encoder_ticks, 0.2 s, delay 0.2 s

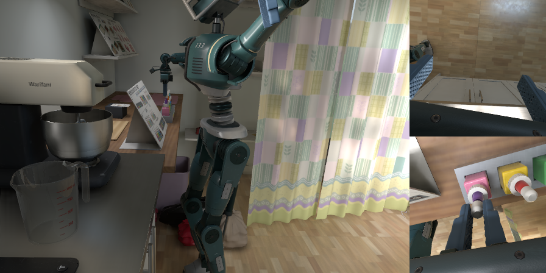R joints 90 137 -98 125 -94 84 8, 127 -532 1026, 1 1 -100, -32 -95 -1, 15. L joints 27 141 -28 80 -63 115 -59, 143 608 1383, -29 13 -95, 42 91 0, 110. Torso joints 495. Base. Camera 533 1240 1321, -34 -89 -30, -94 34 5
3073,3603,937,3472,979,3000,2134,15,2353,3658,1732,2961,1332,3358,1374,110,495,0,0,2048

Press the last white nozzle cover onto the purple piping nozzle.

3075,3639,929,3492,972,2998,2119,8,2353,3658,1731,2962,1333,3358,1375,110,496,0,0,2048
